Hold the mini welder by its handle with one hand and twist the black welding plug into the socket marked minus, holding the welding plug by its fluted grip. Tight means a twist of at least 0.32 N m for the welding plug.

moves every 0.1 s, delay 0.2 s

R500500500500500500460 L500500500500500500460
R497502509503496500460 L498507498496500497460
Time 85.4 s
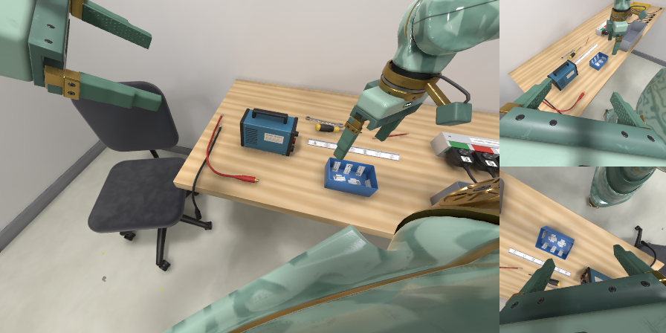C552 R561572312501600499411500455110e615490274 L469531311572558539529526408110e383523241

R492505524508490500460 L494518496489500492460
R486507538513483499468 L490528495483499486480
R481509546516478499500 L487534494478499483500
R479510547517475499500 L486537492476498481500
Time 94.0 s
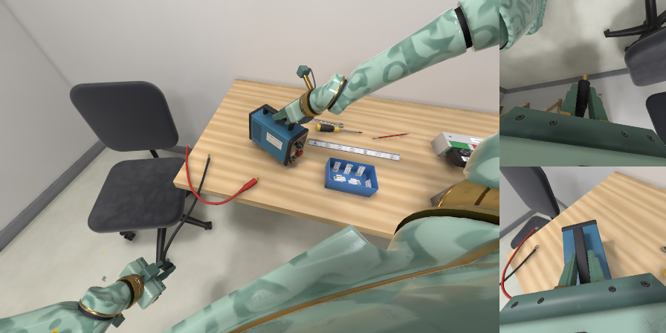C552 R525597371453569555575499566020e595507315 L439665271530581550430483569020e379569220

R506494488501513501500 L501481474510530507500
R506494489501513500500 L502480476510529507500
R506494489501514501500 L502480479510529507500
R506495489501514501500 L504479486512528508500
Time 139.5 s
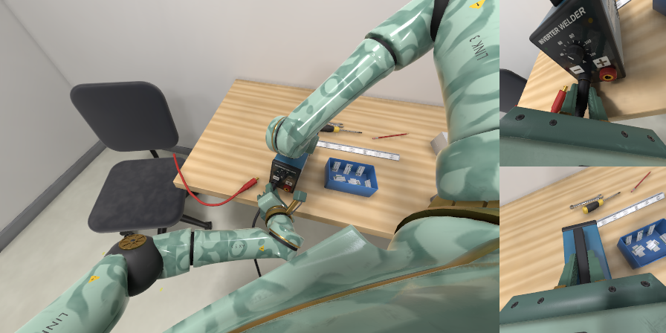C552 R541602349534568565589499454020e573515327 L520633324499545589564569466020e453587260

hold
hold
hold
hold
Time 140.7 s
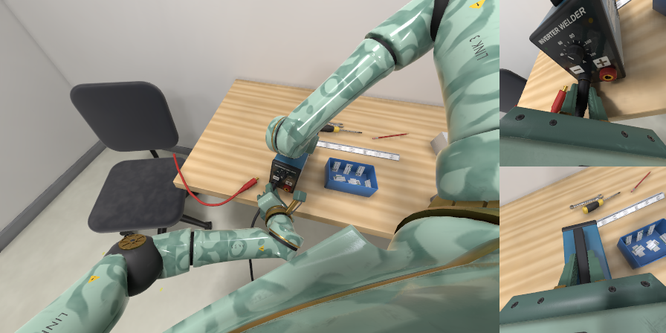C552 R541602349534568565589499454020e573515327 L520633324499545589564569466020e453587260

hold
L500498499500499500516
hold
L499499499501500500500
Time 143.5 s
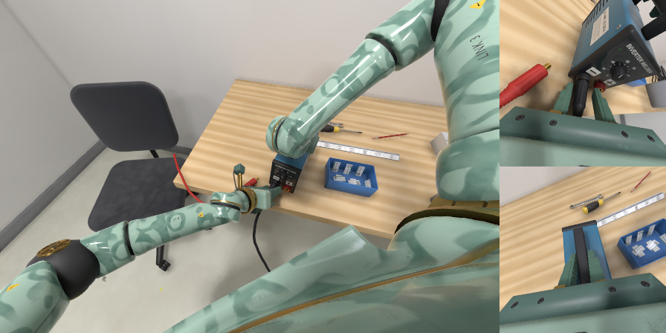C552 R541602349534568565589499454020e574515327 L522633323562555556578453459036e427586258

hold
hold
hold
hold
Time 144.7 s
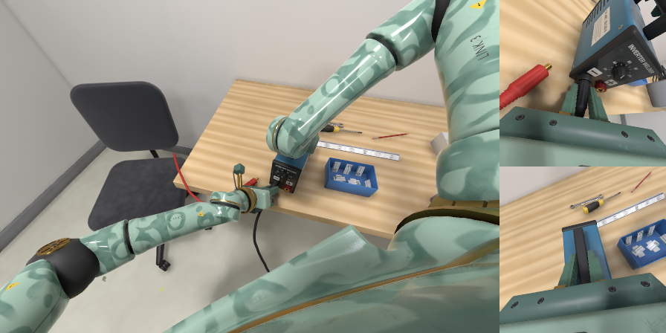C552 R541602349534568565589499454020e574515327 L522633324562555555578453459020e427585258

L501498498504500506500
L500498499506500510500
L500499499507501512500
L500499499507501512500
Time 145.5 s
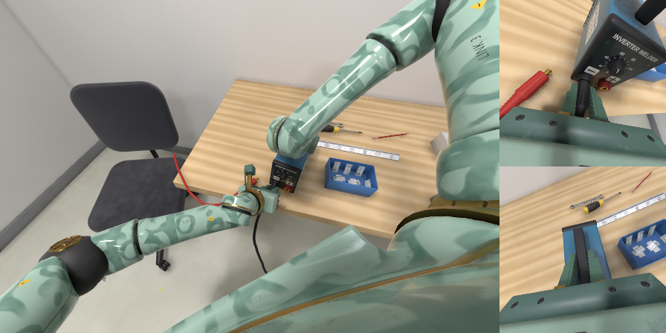C552 R541602349534568565589500455020e574515327 L522634324548561563587479455020e430585259

L499499499508501513500
L499499499507500512500
L499499499505500509500
R499495497500500500500 L500499499499500498500
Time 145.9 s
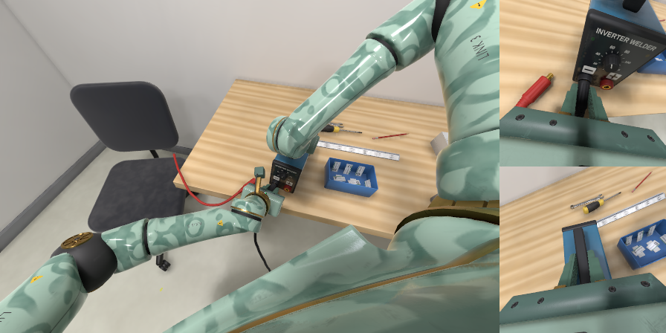C552 R541602349534568565589500455020e574515327 L521634324537562569589498454021e434585261

hold
hold
hold
hold
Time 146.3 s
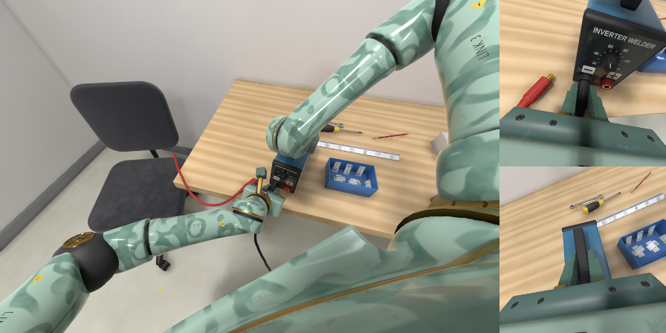C552 R541602349534568565589499454020e574515326 L521633324537562569589499454020e435585261

hold
hold
L499499499502500503500
L499499499504500507500
L499499499505500509500
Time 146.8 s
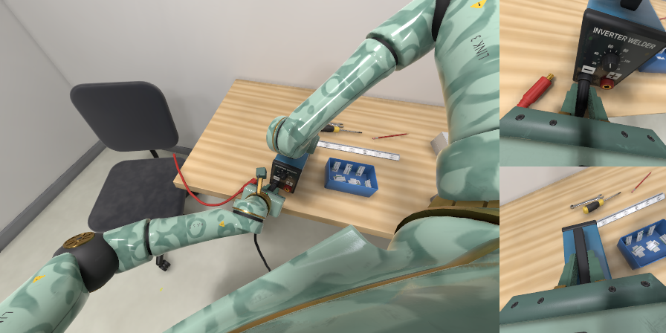C552 R541602349534568565589499454020e574515326 L521633324536562569589499454020e435585261

R499495498 L499499500505500508500
L499499500503500506500
hold
hold
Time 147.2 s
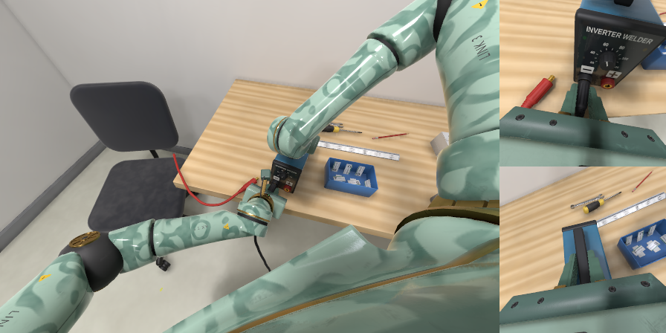C552 R541602349533568565589500455020e574515326 L521633324531562572588509454020e437585261

hold
hold
hold
hold
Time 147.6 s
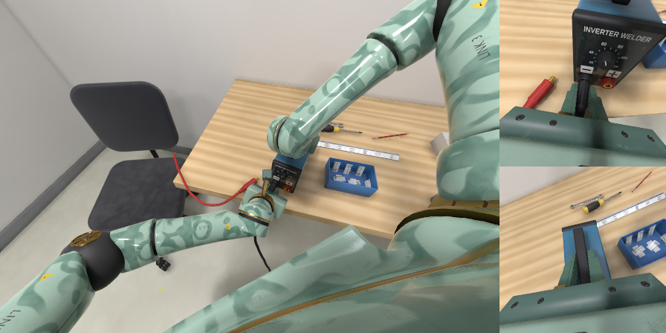C552 R541602349533568565589500455020e574515326 L521633324530562572588511454020e437585261

hold
hold
L500499499501500501518
hold
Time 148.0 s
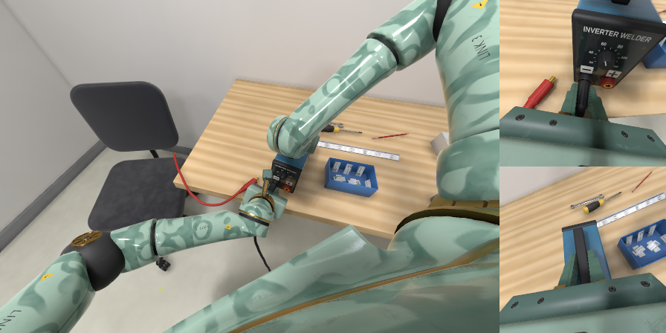C552 R541602349533568565589500455020e574515326 L521633324530562572588511454020e437585261

hold
hold
hold
hold
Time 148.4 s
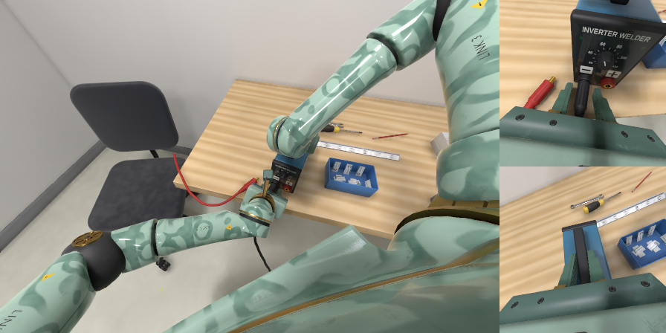C552 R541602349534568565589500455020e574515326 L521633324529562573588512454038e438585261

L497496494
L493489485
L483483482500496500500
L470481486500490500500
L461483494500484500500
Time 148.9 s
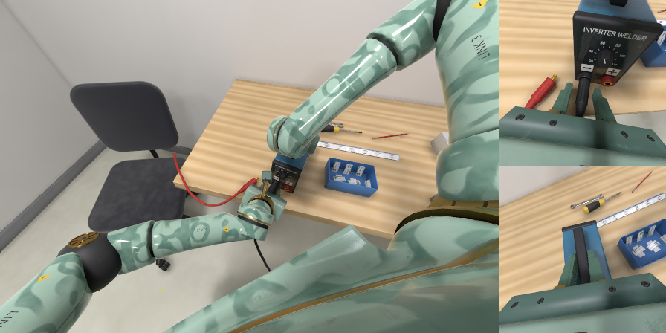C552 R541602349533568565589500455020e574515326 L519630320529562573588512455038e433586260

L458487503501480499500
R499491497 L460490508501478498500
R499484497 L462493512501477498500
R497478499501498500500 L463495512502477498500
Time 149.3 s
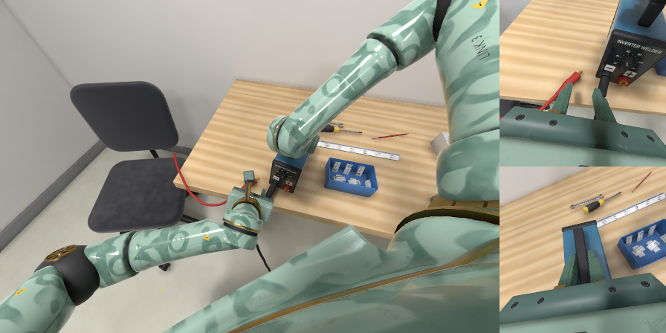C552 R541602349534568565589500455020e574515326 L505625319514562577596512473038e428589256

R495476501501495500500 L464497510502477498500
R493481504501491500500 L465498507502477498500
R491488507501488500500 L466499505503477498500
R490492508501487500500e516505496 L466501502503476498500
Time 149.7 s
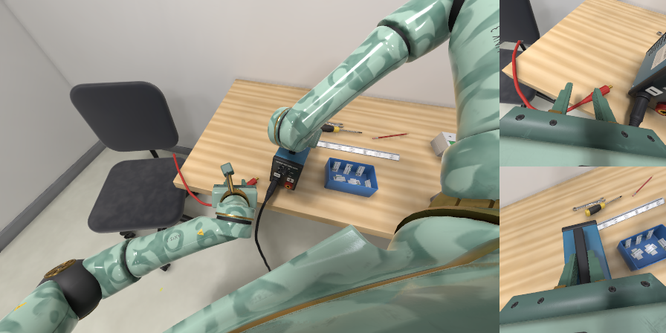C552 R540596350531568566591499458020e577511324 L489623324490560579599509506038e429594251

R490493507501487499500e516506496 L467504499503476498500
R489494507501487499500 L469506495503477499500
R489494507500487499500 L471506492503477499500
R489493507500486500500 L472507490503477499500
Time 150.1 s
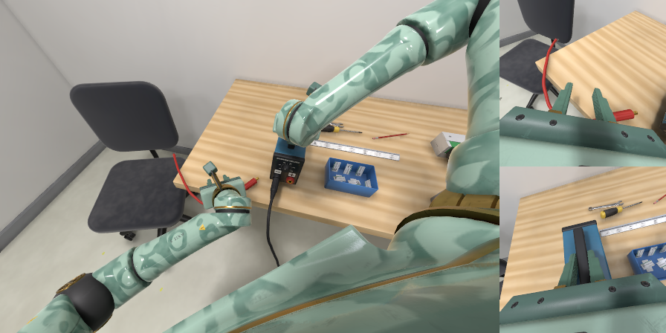C552 R536594354517568571597500477020e584513322 L474623326466559574592505539038e433599246

R490493507501486500500e509495494 L474509488503478500500
R491493507501487500500e506491494 L478508488503481500500
R490493507500487499500e508495494 L482507489503484500500
R489494506500487499500 L488505492502489500500
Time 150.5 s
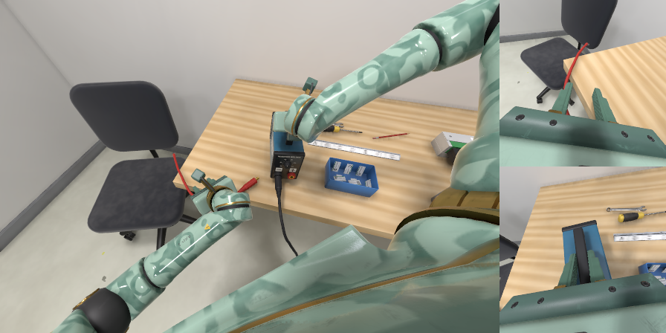C552 R531595358499568574600500501020e590515320 L461628322442556559572501569038e440604240

R490493507501487500500 L495502495
R490493507501487500500
R490493506501487499500
R490493506500487499500
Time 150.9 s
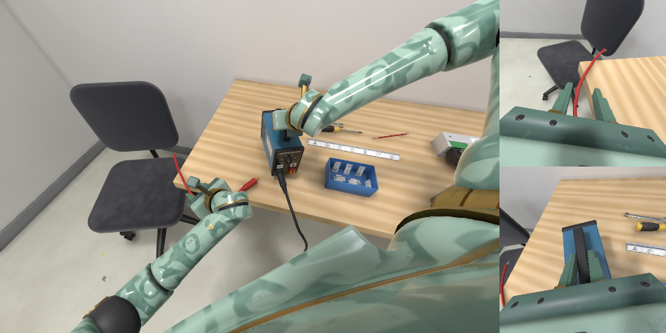C552 R527595362484568571598500522020e595516318 L457630319435555553563500578038e443605239

R490492506500486500500
R490492507501486500500
R490492507501487500500
R490493506500487499500
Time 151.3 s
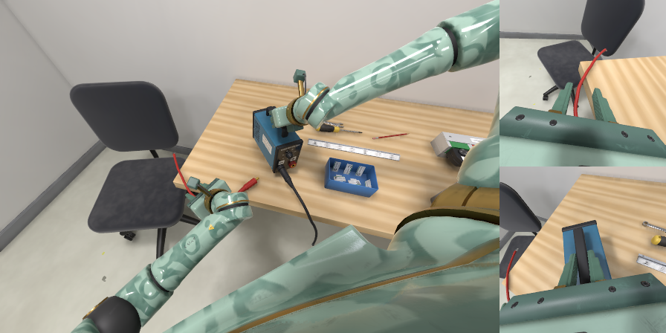C552 R522595366469568566591500542020e598516316 L457630319435555553563500578038e443605239

R490493506501487499500
R490492507501487500500
R491493506501487500500
R490493506501486499500
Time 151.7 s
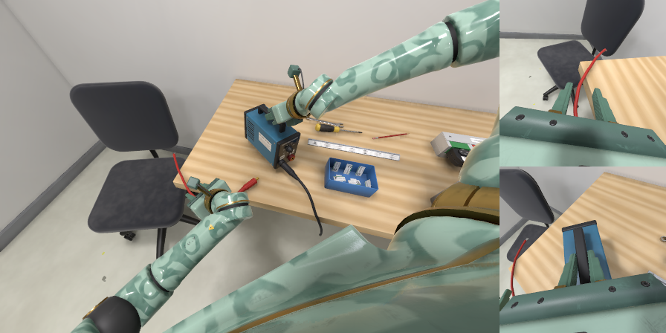C552 R518595370458568560581500558020e597515316 L457630319435555553563500578038e443605239

R490494507501486499500
R493499505501489499500
R497507502501494500500
R500513499
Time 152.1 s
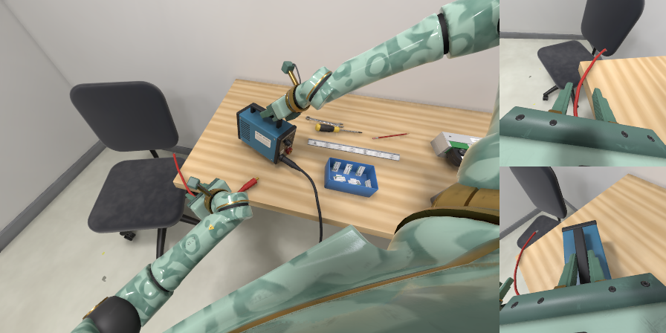C552 R514595373446569549567500574020e593512318 L457630319435555553563500578038e443605239

R501511497500499500500
R500505497
hold
hold
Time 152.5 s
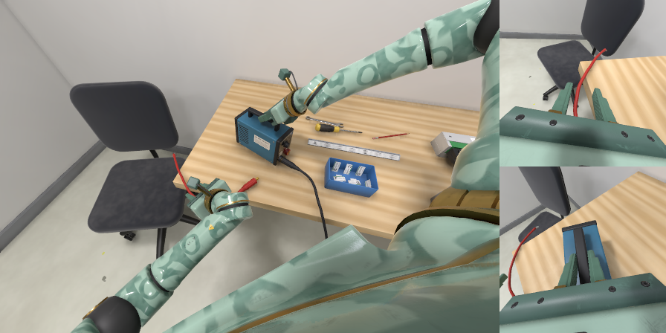C552 R513602375444568547563499577020e592518320 L457630319435555553563500578038e443605239

R500499497 L499499500
hold
hold
hold
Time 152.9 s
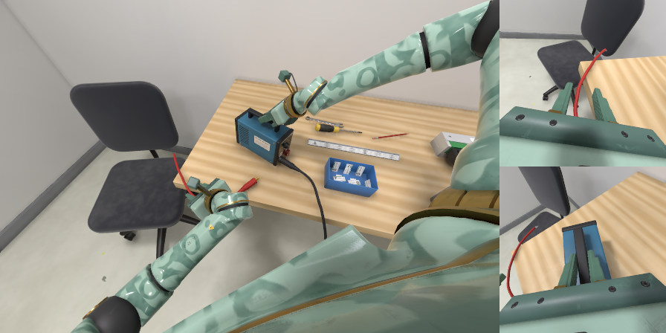C552 R513602375444568547564499577020e593519320 L457630319435555553563500578038e443605239

hold
hold
hold
hold
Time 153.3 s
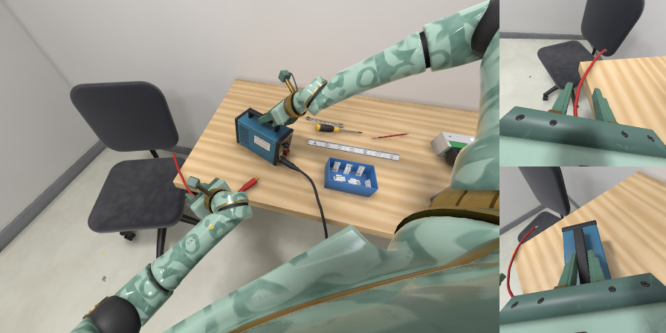C552 R513602375444568547564499577020e593519320 L457629320435555553563500578038e443605239

hold
hold
hold
hold
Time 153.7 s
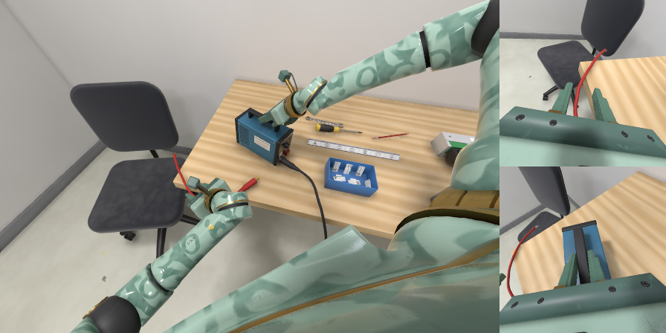C552 R513602375444568547564499577020e593519320 L457629320435555553563500578038e443605239

hold
hold
hold
hold
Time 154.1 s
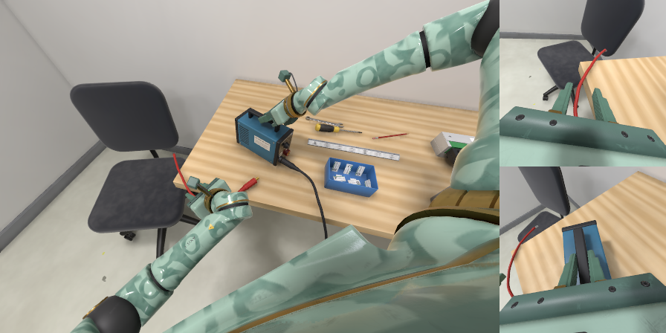C552 R513602375444568547564499577020e593519320 L457629320435555553563500578038e443605239

hold
hold
hold
hold
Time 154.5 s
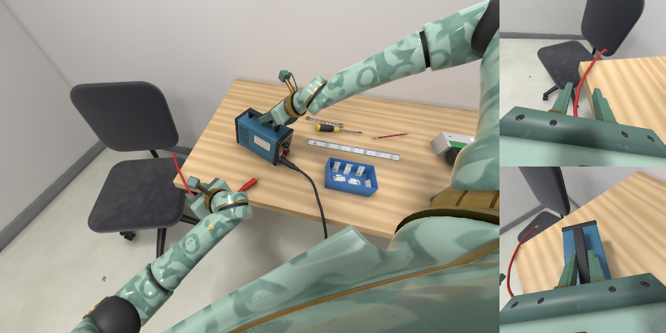C552 R513602375444568547564499577020e593519320 L457629320435555553563500578038e443605239

hold
hold
hold
hold
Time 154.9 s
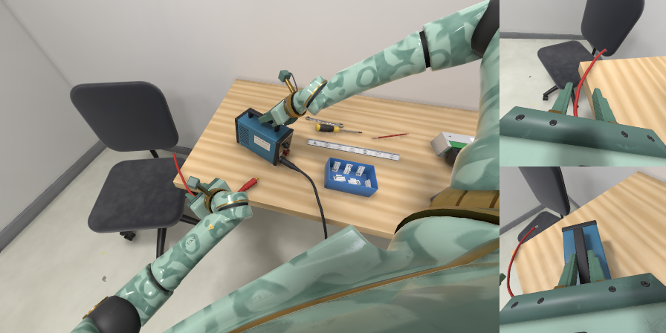C552 R513602375444568547564499577020e593519320 L457629320435555553563500578038e443605239

hold
hold
hold
hold
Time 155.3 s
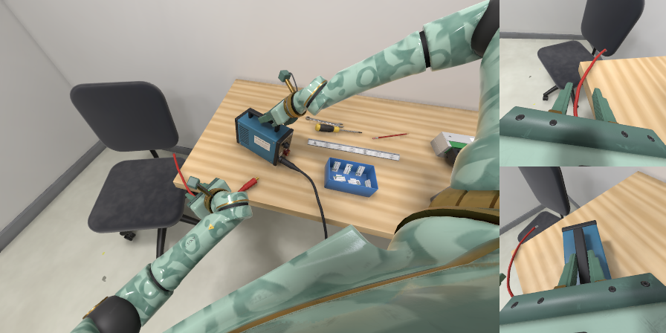C552 R513602375444568547564499577020e593519320 L457629320435555553563500578038e443605239

R501495498500500500500
hold
hold
hold
R501494497500500500500 L500499498
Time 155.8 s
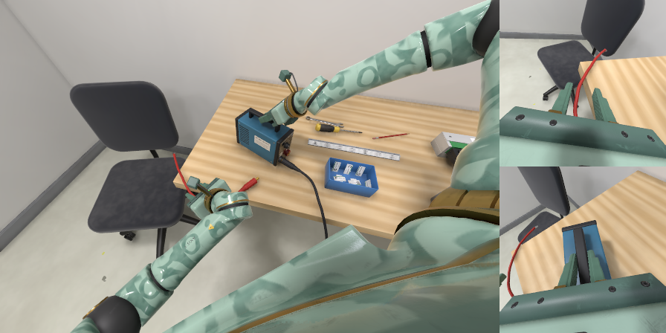C552 R513602375444568547564500577020e593518320 L457629319435555553563500578038e443605239

hold
hold
hold
R501494498501499500525 L500499498500500500490
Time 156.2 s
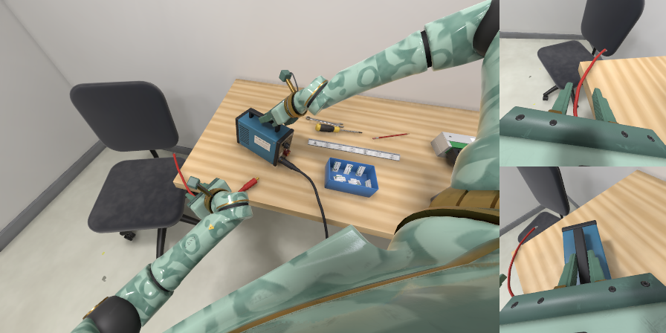C552 R514602375444568547564500576020e593518320 L457629319435555553563500578038e443605239

R499499499
hold
hold
R502502499
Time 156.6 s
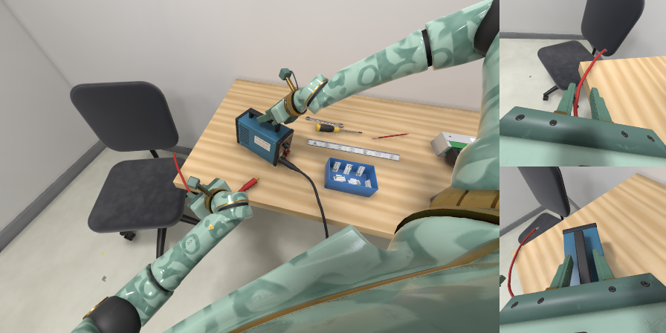C552 R513601375444568548564499577045e593518320 L457629320435555553563500578028e443605239

L499504500
L498509499
R502495496 L497515498
R504488493500499499500 L496520498
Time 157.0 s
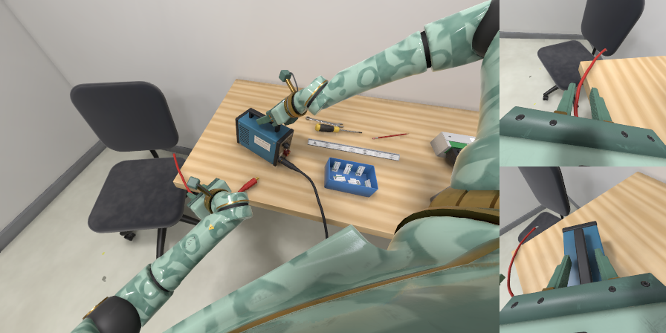C552 R513602375444568547564499577045e593519320 L457630320435555553563500578028e443605239

R507478491 L497520499
R510469489 L498517500
R512464488 L498511501
R512462489
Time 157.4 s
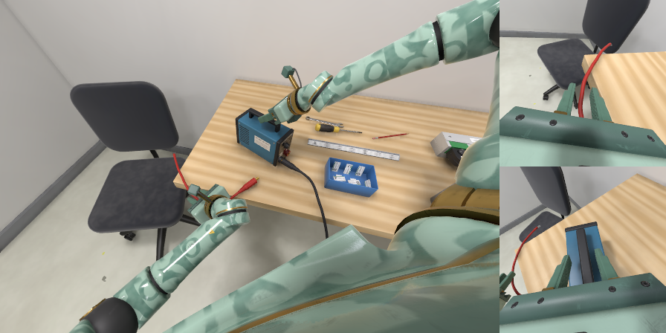C552 R515597373444568547563499578045e595514318 L456638319435555553563500578028e442606239

R511464490499500500500
R510467491
R507477494
R503490497
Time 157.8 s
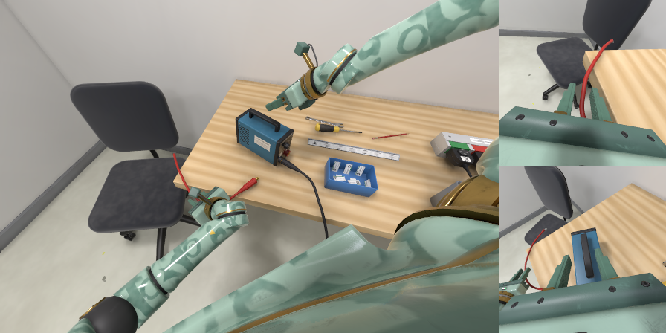C552 R521581368444568547563499577045e596498309 L455641320435555553563500578028e441605239

hold
hold
hold
hold
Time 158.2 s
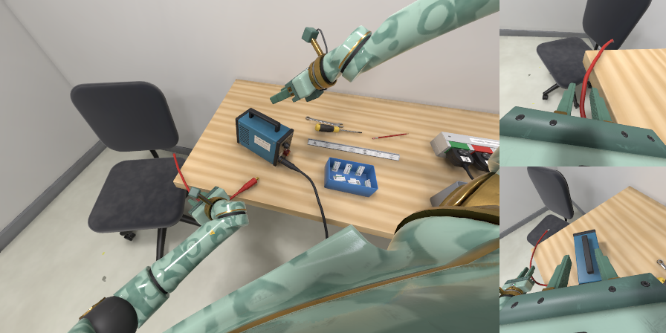C552 R522576366444569547563499577045e595492304 L455641320435555553563500578028e441605239

hold
L501500500
R500499499
L500499500
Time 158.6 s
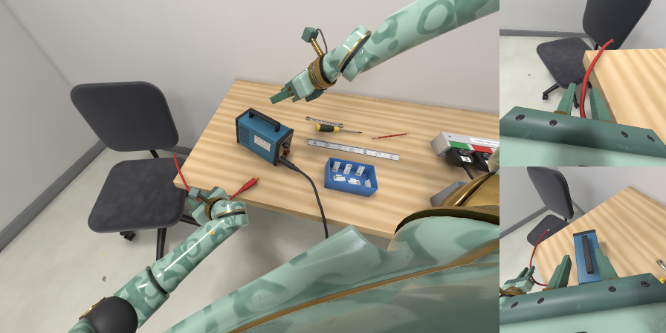C552 R522576367444569546563499577045e595492304 L455641320435555553563500578028e441605239

hold
hold
L500500500500500500472
hold
hold
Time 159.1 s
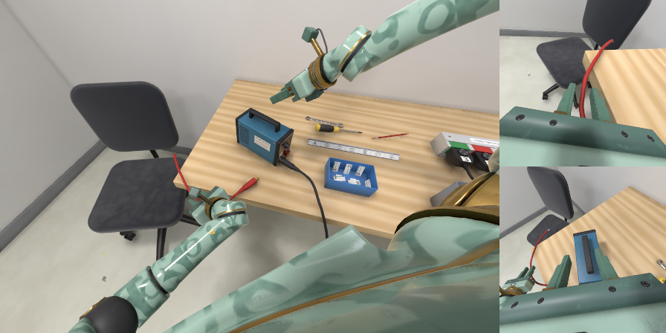C552 R522576366444569546563499577045e595491304 L456641320435555553563500578028e441605239

hold
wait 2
L500498500
L500491500503500503500
L500482501506500507500
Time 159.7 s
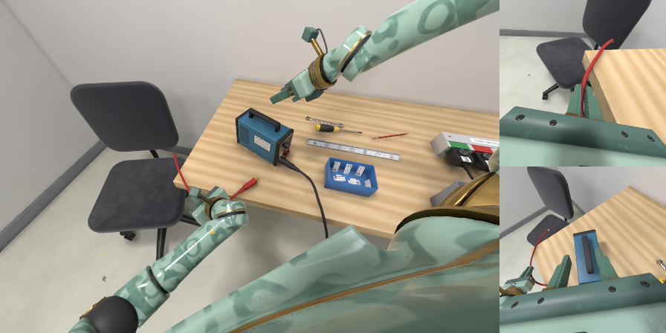C552 R522576366444569546563499577045e595491304 L456641320435555553563500578008e441605239

L500477503507502509500
L500474507508504510500
L498473512509507510500
L498475515509509509500
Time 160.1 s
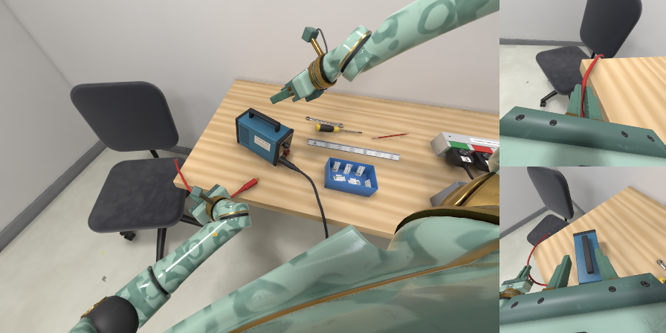C552 R522576366444569546563499577045e595491304 L456635321432546557564500577008e441605239

L498478519507511507500
L499482521505513505500e475484516
L499485523505514504500
L499487524504515503500
